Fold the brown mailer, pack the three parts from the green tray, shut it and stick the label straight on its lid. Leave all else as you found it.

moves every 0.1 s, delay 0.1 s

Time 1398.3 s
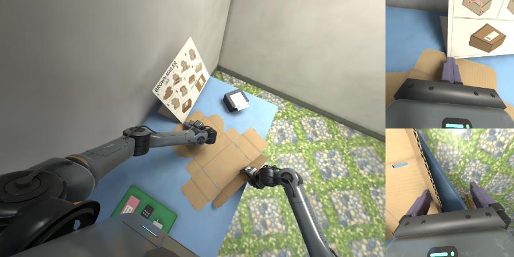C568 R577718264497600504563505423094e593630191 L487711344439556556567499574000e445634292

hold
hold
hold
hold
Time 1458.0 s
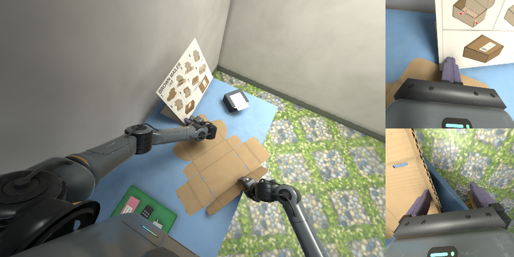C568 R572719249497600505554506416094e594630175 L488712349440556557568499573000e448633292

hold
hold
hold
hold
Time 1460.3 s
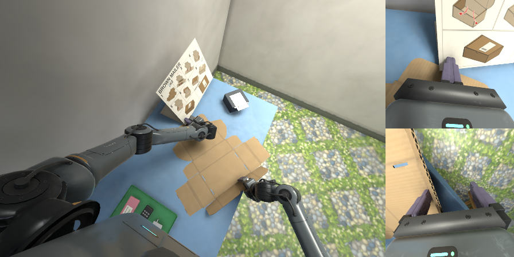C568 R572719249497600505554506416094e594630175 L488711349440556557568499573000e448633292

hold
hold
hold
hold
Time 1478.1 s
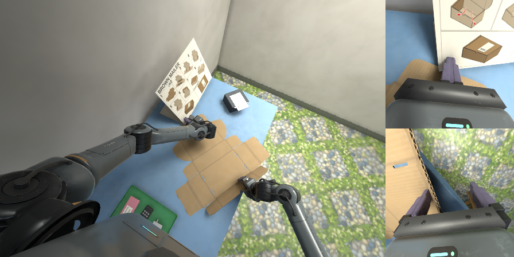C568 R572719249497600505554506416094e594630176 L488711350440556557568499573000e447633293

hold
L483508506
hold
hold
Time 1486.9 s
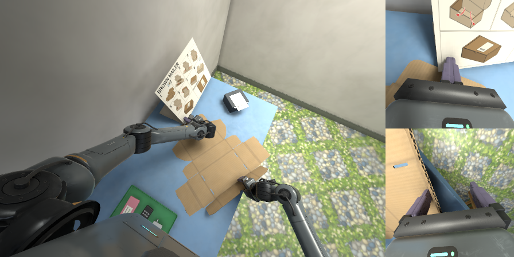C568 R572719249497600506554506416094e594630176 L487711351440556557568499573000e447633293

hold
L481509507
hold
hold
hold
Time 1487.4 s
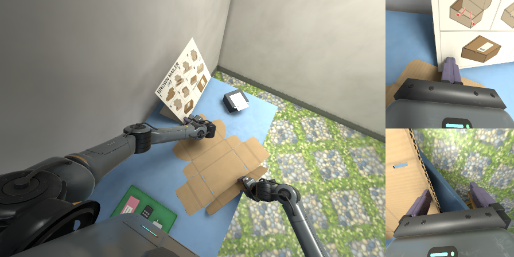C568 R572719250497600506554506416094e594630176 L487711351440556557568499573000e447633293

L481508507
hold
hold
hold
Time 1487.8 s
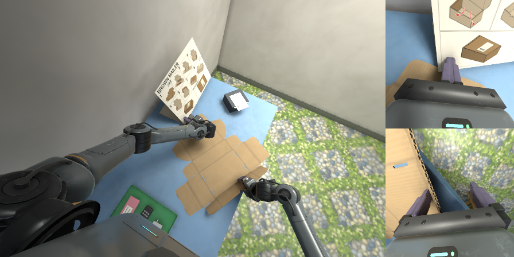C568 R572719250497600506554507416094e594630176 L487711351440556557568499573000e447633293

hold
hold
hold
hold
hold
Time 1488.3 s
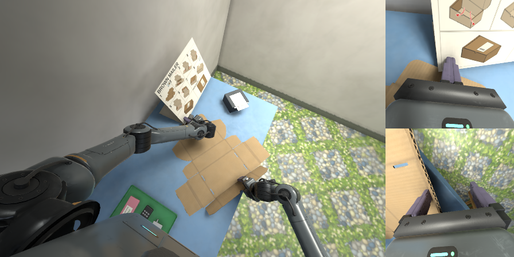C568 R572719250497600506554507416094e594630176 L487711351440556557568499573000e447633293

hold
hold
hold
hold
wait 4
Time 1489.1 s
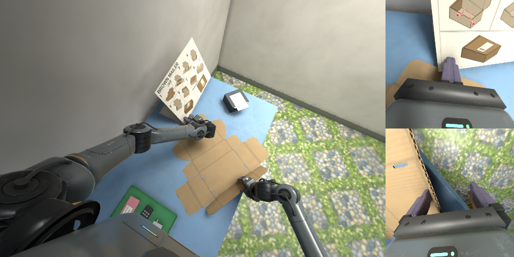C568 R572719250497600506554507416094e594630176 L487711351440556557568499573000e447633293

hold
hold
hold
hold
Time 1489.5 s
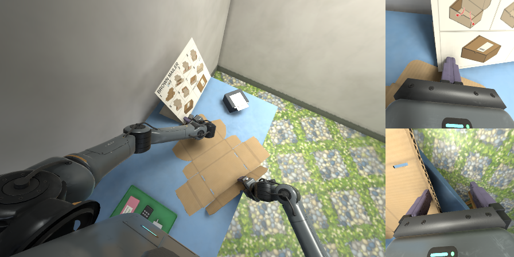C568 R572719250497600506554507416094e594630176 L487711351440556557568499573000e447633293

hold
hold
hold
hold
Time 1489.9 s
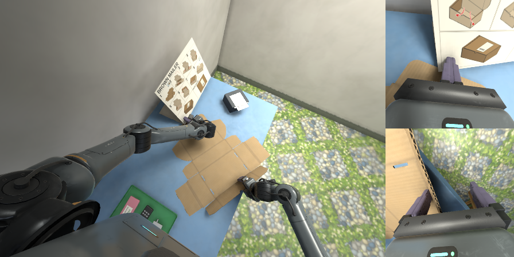C568 R572719250497600506554507416094e594630176 L487711351440556557568499573000e447633293

hold
hold
hold
hold
hold
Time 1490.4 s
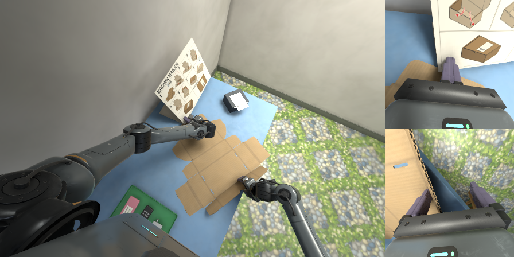C568 R572719250497600506554507416094e594630176 L487711351440556557568499573000e447633293

hold
hold
hold
hold
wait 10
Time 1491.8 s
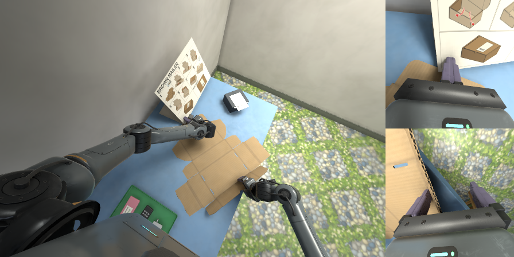C568 R572719250497600506554507416094e594630176 L487711351440556557568499573000e447633293

hold
hold
hold
hold
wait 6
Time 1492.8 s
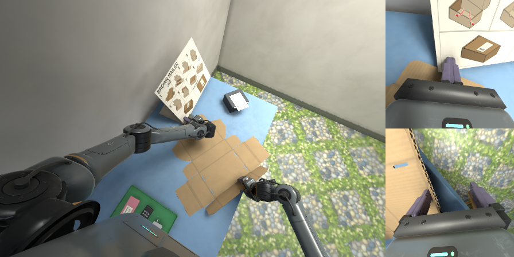C568 R572719250497600506554507416094e594630176 L487711351440556557568499573000e447633293

hold
hold
hold
hold
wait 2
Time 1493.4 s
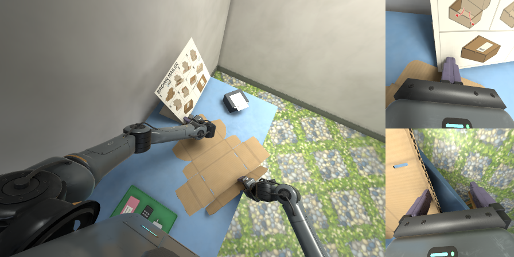C568 R572719250497600506554507416094e594630176 L487711351440556557568499573000e447633293

hold
hold
hold
hold
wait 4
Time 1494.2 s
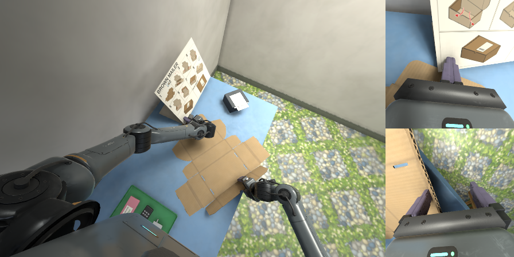C568 R572719250497600506554507416094e594630176 L487711351440556557568499573000e447633293

hold
hold
hold
hold
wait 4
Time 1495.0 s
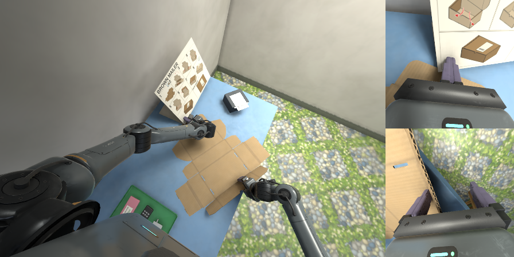C568 R572719250497600506554507416094e594630176 L487711351440556557568499573000e447633293

hold
hold
hold
hold
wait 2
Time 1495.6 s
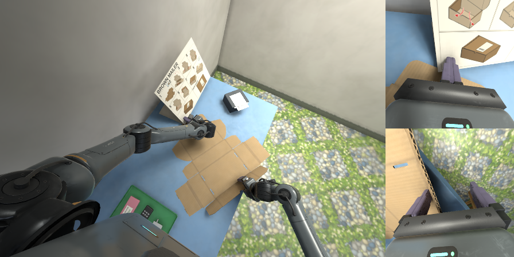C568 R572719250497600506554507416094e594630176 L487711351440556557568499573000e447633293

L482509506
hold
hold
hold
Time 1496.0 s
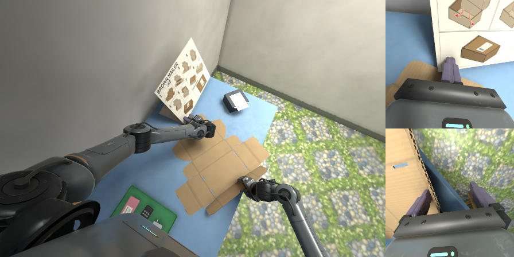C568 R572719250497600506554507416094e594630176 L487711351440556557568499573000e447633293

hold
hold
hold
hold
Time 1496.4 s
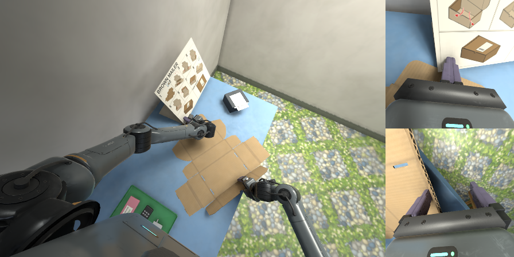C568 R571719250497600506554507416094e594630176 L487711351440556557568499573000e447633293

L482509506
hold
hold
L481509506
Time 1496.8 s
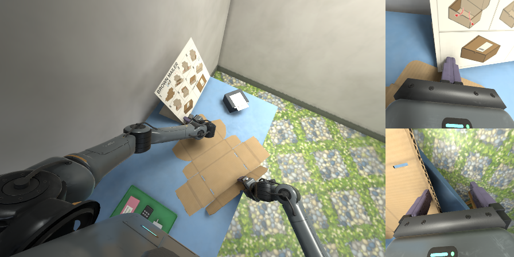C568 R571719250497600506554507416094e594630176 L487711351440556557568499573000e447633293

hold
hold
hold
hold
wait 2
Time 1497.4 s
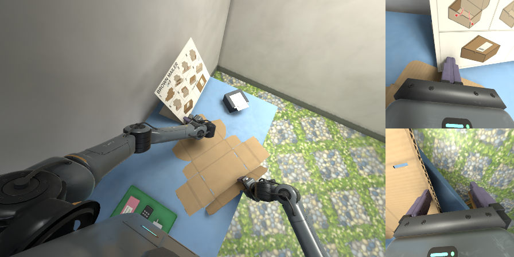C568 R571719250497600506554507416094e594630176 L487711351440556557568499573000e447633293

hold
hold
hold
hold
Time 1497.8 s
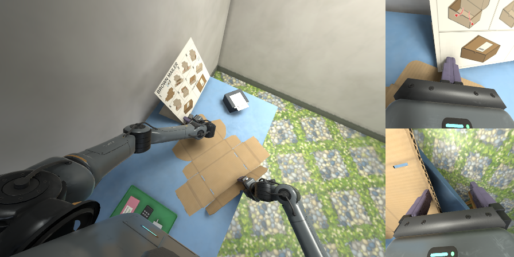C568 R571719250497600506554507416094e594630176 L487711351440556557568499573000e447633293

hold
hold
hold
hold
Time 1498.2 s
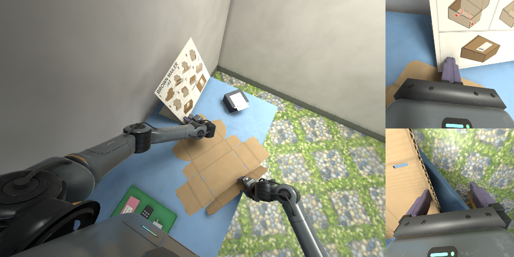C568 R571719250497600506554507416094e594630176 L487711351440556557568499573000e447633293

hold
hold
hold
hold
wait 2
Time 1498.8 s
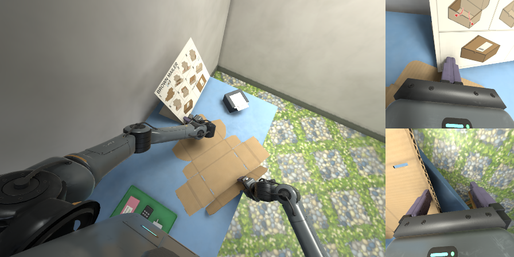C568 R571719250497600506554507416094e594630176 L487711351440556557568499573000e447633293

hold
L482509506
hold
hold
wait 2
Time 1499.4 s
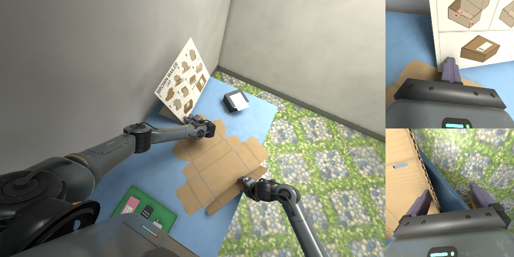C568 R571719250497600506554507416094e594630176 L487711351440556557568499573000e447633293

hold
hold
hold
hold
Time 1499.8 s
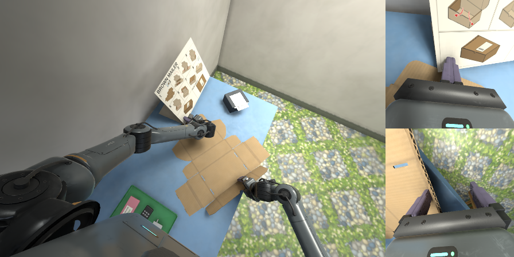C568 R571719250497600506554507416094e594630176 L487711352440556557568499573000e447633293

hold
hold
hold
hold
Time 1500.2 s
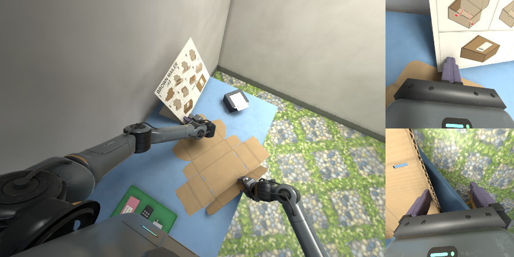C568 R571719250497600506554507416094e594630176 L487711352440556557568499573000e447633293

hold
hold
hold
hold
